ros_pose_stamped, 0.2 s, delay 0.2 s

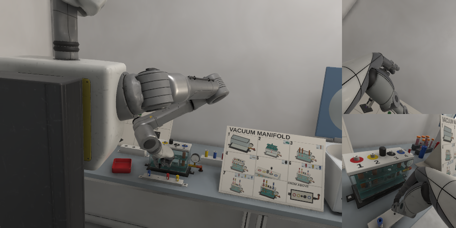R 436 -224 879, 36 22 -91, 51 -86 0, 2, tips 16 37 135, 17 63 136, 7 47 75, -11 44 66. L 599 101 1221, 54 -83 -16, -81 -45 -38, 104, tips 9 10 133, 25 -112 135, 7 -113 135, -11 -113 131. Base. Camera -620 -364 1416, 96 10 -27, 12 -99 7
right_pose: {position: {x: 0.4359, y: -0.2235, z: 0.8790}, orientation: {x: -0.941, y: -0.260, z: -0.208, w: 0.059}}
right_gripper: {position: 0.0017}
right_thumb: {thumb_x: 0.0163, thumb_y: 0.0373, thumb_z: 0.1348}
right_index: {index_x: 0.0171, index_y: 0.0633, index_z: 0.1357}
right_middle: {middle_x: 0.0069, middle_y: 0.0471, middle_z: 0.0748}
right_ring: {ring_x: -0.0109, ring_y: 0.0443, ring_z: 0.0661}
left_pose: {position: {x: 0.5988, y: 0.1012, z: 1.2215}, orientation: {x: 0.586, y: -0.486, z: 0.620, w: 0.193}}
left_gripper: {position: 0.1037}
left_thumb: {thumb_x: 0.0088, thumb_y: 0.0099, thumb_z: 0.1331}
left_index: {index_x: 0.0249, index_y: -0.1125, index_z: 0.1348}
left_middle: {middle_x: 0.0065, middle_y: -0.1125, middle_z: 0.1353}
left_ring: {ring_x: -0.0114, ring_y: -0.1132, ring_z: 0.1313}
base: {forward: 0.0000, left: 0.0000, turn_left: 0.000}

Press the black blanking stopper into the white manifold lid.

right_pose: {position: {x: 0.4814, y: -0.2500, z: 0.9613}, orientation: {x: -0.925, y: -0.313, z: -0.203, w: 0.069}}
right_gripper: {position: 0.0006}
right_thumb: {thumb_x: 0.0173, thumb_y: 0.0435, thumb_z: 0.1331}
right_index: {index_x: 0.0179, index_y: 0.0579, index_z: 0.1342}
right_middle: {middle_x: 0.0068, middle_y: 0.0469, middle_z: 0.0740}
right_ring: {ring_x: -0.0109, ring_y: 0.0445, ring_z: 0.0657}
left_pose: {position: {x: 0.5984, y: 0.1004, z: 1.2217}, orientation: {x: 0.585, y: -0.486, z: 0.619, w: 0.193}}
base: {forward: -0.0001, left: 0.0000, turn_left: 0.000}
